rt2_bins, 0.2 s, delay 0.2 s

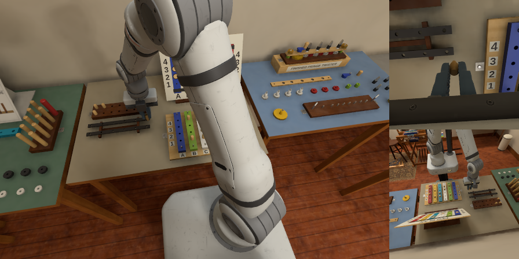R 479 250 84, 0 1 -100, 0 -100 -1, 13. Base. Camera -7 138 675, 55 -9 -83, -16 -99 0

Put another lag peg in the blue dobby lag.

0 111 95 123 128 128 128 255 128 128 128
